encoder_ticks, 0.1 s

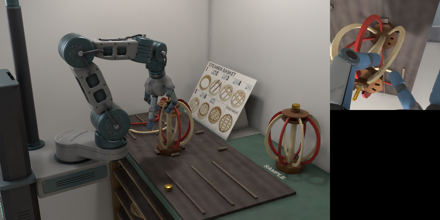R joints 56 -52 -28 133 -29 58 -106, 401 -50 229, 24 24 -94, -64 77 4, 27, tips 0 -23 158, 123 0 138, 0 23 158, -123 0 139. Torso joints 571. Base. Camera -287 -1317 753, 45 82 -35, 87 -49 -2
2686,1452,1728,3562,1713,2710,844,27,0,-23,158,123,0,138,0,23,158,-123,0,139,571,0,0,2048

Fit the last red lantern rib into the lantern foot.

2617,1448,1751,3481,1778,2838,862,27,0,-23,158,123,0,139,0,23,158,-124,0,138,571,0,0,2048
